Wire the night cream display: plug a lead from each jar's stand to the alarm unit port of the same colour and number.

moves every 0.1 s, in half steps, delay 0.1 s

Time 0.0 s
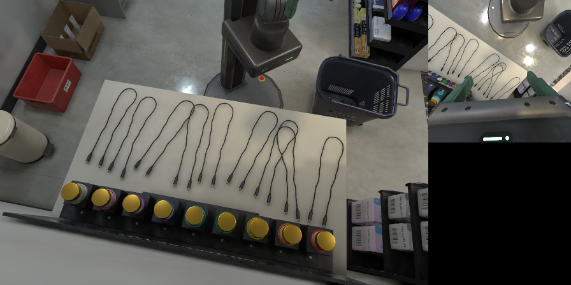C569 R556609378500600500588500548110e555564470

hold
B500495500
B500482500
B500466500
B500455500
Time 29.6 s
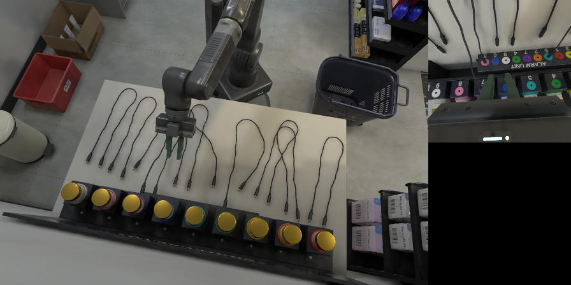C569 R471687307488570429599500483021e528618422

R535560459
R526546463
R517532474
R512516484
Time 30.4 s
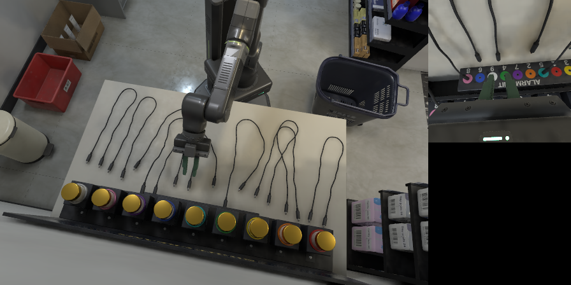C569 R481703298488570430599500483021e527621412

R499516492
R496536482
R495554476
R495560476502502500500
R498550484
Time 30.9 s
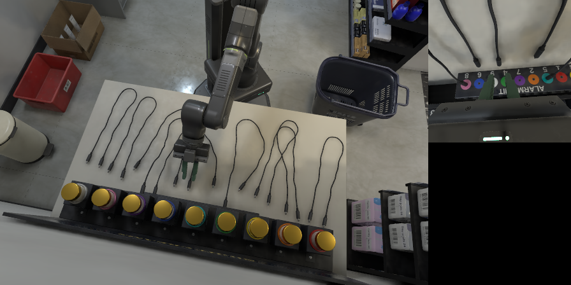C569 R480710294488570430599500483021e525623407

R501534494
R502516502
hold
hold
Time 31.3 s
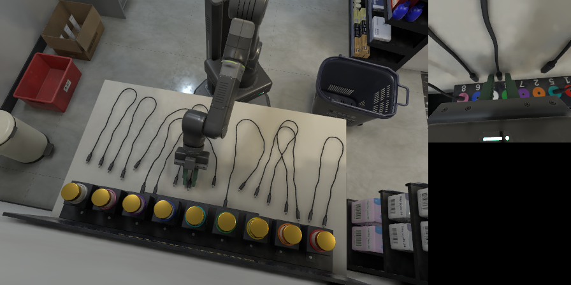C569 R479719292488571431598500482021e524625401

R500496502500500502479
hold
R502498502
hold
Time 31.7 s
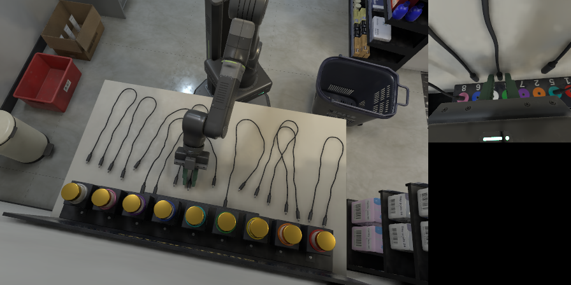C569 R479718292487571431598500482018e524625401

hold
hold
R500496502
R502482504
R503464506
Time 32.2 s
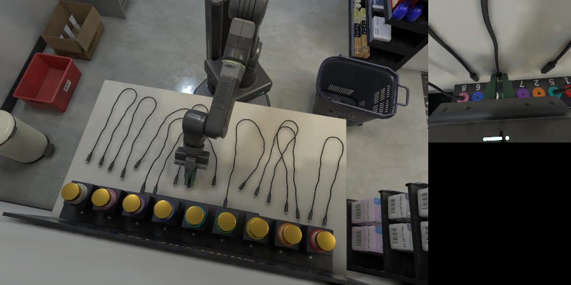C569 R479718292487571431598500482010e524625401

R509444509
R513436507
R514454486
R512480464
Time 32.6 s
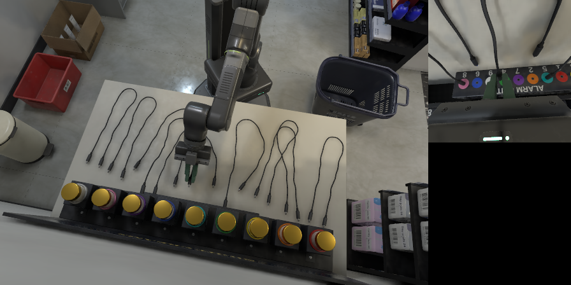C569 R481707293487571431598501482010e526623407

R508504465
R504510479
R499508492
hold
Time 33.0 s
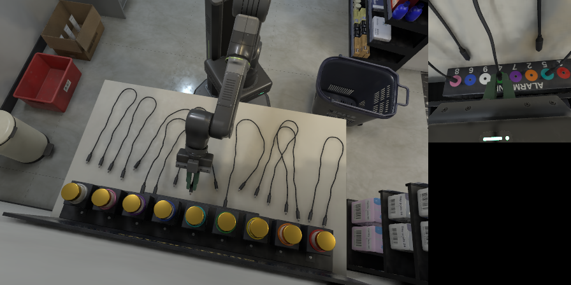C569 R482707287487571431598500482010e526624403

hold
hold
R501508494498498498500
R500514484
R498512482
